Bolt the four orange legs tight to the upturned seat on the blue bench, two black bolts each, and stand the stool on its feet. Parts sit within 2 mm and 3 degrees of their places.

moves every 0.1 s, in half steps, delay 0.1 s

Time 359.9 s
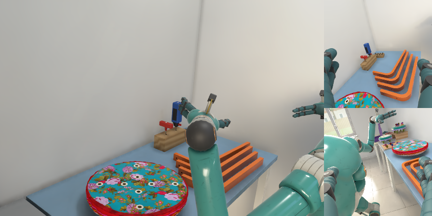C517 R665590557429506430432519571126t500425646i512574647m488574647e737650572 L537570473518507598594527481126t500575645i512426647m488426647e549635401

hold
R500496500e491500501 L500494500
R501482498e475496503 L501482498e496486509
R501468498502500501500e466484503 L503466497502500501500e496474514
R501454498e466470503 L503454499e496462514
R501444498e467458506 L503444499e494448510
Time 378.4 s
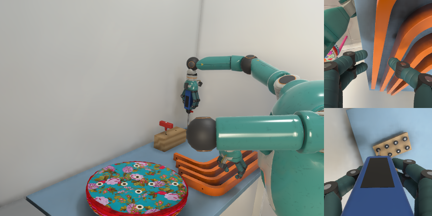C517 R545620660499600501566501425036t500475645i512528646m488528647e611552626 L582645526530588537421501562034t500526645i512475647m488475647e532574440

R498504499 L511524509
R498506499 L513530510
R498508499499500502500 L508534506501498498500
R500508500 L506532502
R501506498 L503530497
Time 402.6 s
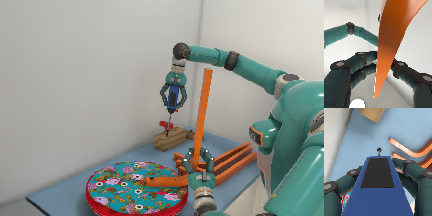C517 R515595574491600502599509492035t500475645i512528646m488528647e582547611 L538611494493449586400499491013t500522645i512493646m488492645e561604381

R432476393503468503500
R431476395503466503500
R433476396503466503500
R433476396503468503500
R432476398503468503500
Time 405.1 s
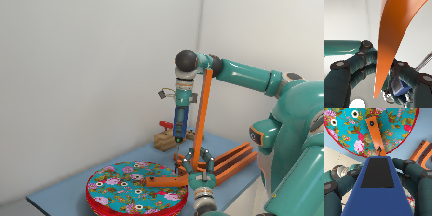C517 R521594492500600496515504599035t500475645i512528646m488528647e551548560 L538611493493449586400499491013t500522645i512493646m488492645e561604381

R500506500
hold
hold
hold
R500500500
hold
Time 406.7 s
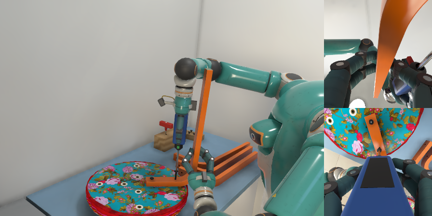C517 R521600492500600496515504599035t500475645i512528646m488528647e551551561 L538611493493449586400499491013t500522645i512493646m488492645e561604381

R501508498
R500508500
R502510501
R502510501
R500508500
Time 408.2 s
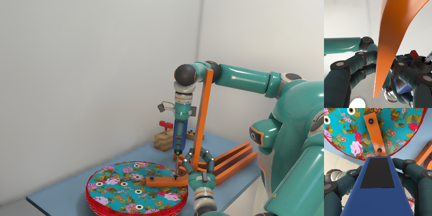C517 R521605492500600496515504599035t500475645i512528646m488528646e551554561 L538612493493449586400499491013t500522645i512493646m488492645e561604381

hold
R500520500500500500500
R500522500
hold
R499520502
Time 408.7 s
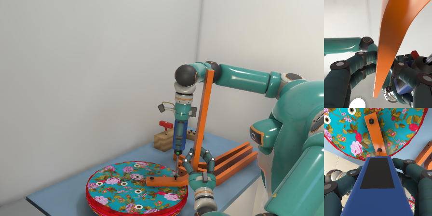C517 R521605491500600496515504599035t500475645i512528646m488528646e551554561 L538612493493449586400499491013t500522645i512493646m488492645e561604381

hold
hold
hold
hold
hold
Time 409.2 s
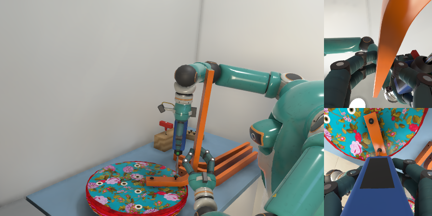C517 R521605492500600496515504599035t500475645i512528646m488528646e551554561 L538612493493449586400499491013t500522645i512493646m488492645e561605381

R500520500
hold
R500520500
hold
R499520502
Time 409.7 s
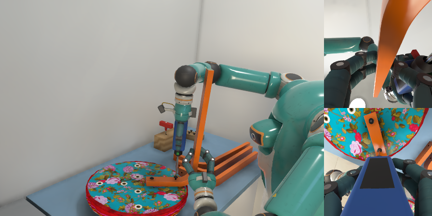C517 R521605492500600496515504599035t500475645i512528646m488528646e551554561 L538612493493449586400499491013t500522645i512493646m488492645e561604381

R499522502
hold
hold
hold
hold
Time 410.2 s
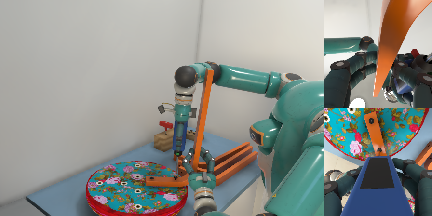C517 R521606492500600496515504599035t500475645i512528646m488528646e551554561 L538612493493449586400499491013t500522645i512493646m488492645e561604381

hold
R500522500
R500526500
R499530502
R499532502
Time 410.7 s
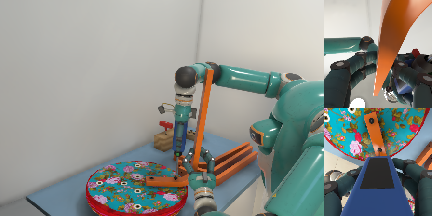C517 R521606491500600496515504599035t500475645i512528646m488528646e551555561 L538611493493449586400499492013t500522645i512493646m488492645e561604381

R499534502
hold
R499534502
hold
hold
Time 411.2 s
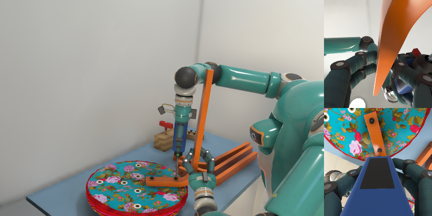C517 R521607491500600496515504599035t500475645i512528646m488528646e551555561 L538612493493449586400499492013t500522645i512493646m488492645e561604381

hold
R497534501
hold
hold
hold
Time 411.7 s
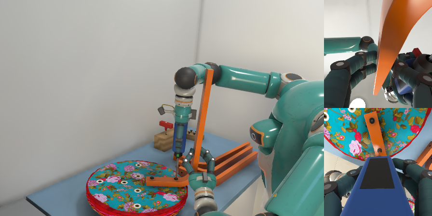C517 R521607491500600496514504599035t500475645i512528646m488528646e551555561 L538612493493449586400499492013t500522645i512493646m488492645e561604381

R498534504
hold
hold
hold
R498534504
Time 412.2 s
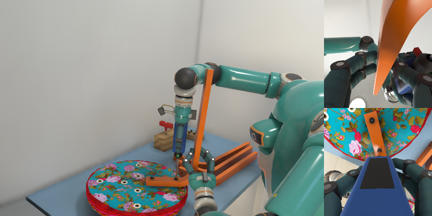C517 R521607491500600496514504599035t500475645i512528646m488528646e551555561 L538611493493449586400499492013t500522645i512493646m488492645e561604381

hold
R499534502
hold
R497534503
R498534504
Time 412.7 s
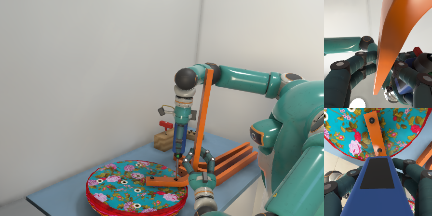C517 R521608491500600496514504599035t500475645i512528646m488528646e551555561 L538611493493449586400499492013t500522645i512493646m488492645e561604381

hold
R499534502
hold
hold
R499534502
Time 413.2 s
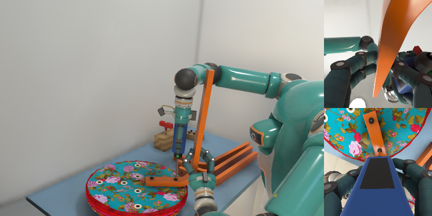C517 R521608491500600496514504599035t500476645i512528646m488528646e551556561 L538612493493449586400499491013t500522645i512493646m488492644e561604381

hold
hold
hold
R499534502
hold
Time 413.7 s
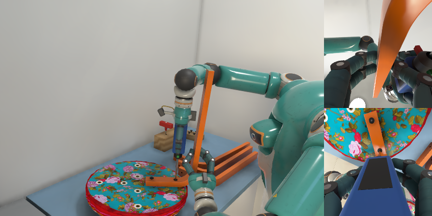C517 R521608491499600496513504599036t500476645i512527646m488529646e550556561 L538612492493449586400499491013t500523645i512493646m488493644e562604380

R500534504 Li500518491
hold
hold
hold
R500532504499504497500
R500528504499500497500
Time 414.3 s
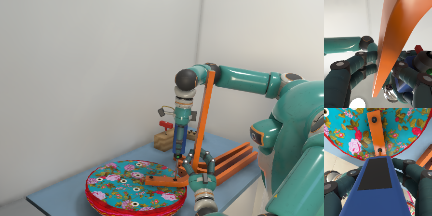C517 R521608491499600496511504599036t500476645i512527646m488529646e551556561 L538612492493449586400499491013t500523645i512493646m488493644e562604380

R500522504499496497500 Lt500473488i500518492m500522487
R498514504499492497500
R498504504499492497500
R499492502499492497500
R491478501
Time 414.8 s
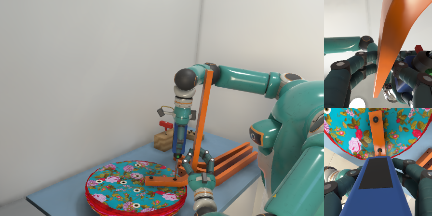C517 R521608491500600497502503600036t500475645i512528646m488528646e550555561 L537612493493449586400499491013t500523645i512493646m488493644e561604380

R477466497498504499500
R454470496500512500500
R436486497501516498500
R428494496501516498500
R431500495500514500500
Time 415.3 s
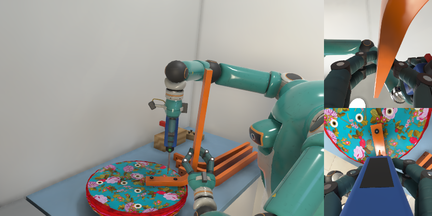C517 R511602491501600497507503600036t500475645i512528646m488528646e550552555 L538611493493449586400499491013t500523645i512493646m488493644e561604381

R451510497500510500500
R470516498502506501500
R487516499502504501500
R496512498
R500508500
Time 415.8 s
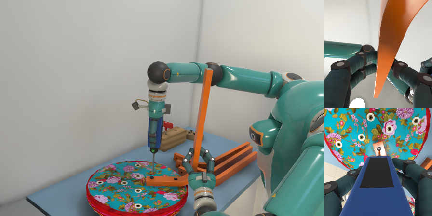C517 R499604490501600498515502599036t500475645i512528646m488528646e550553545 L538611493493449586400499492013t500522645i512493646m488493644e561604381

hold
Li500519490
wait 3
R502502501
hold
hold
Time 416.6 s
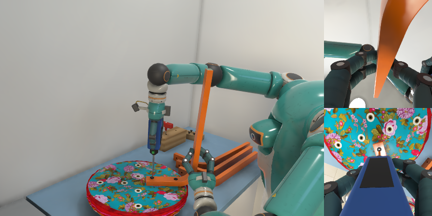C517 R499605490501600497515502599036t500475645i512528646m488528646e550553545 L538611493493449586400499492013t500522645i512493646m488493644e561604381

R500500500
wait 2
R500500500497502501500
R499500502497506501500
R499504502497506501500
R500506500
R500508500499502502500
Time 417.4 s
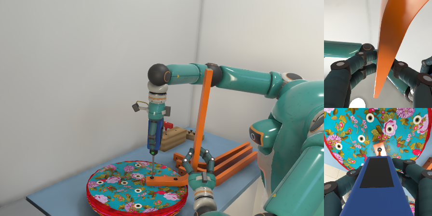C517 R499606491500600496518504598036t500475645i512528646m488528646e550554547 L538611493493449586400499492013t500522645i512493646m488493644e561604381

R500510500
R500512500
R500514500
Lm500522487
hold
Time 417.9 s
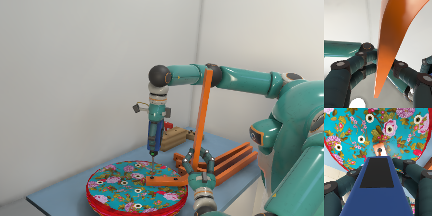C517 R499607491499600496519504598036t500475645i512528646m488528646e550554547 L538611493493449586400499492013t500522645i512493646m488493644e561604381

hold
R500512500
R500516500
R500522500
R498526499
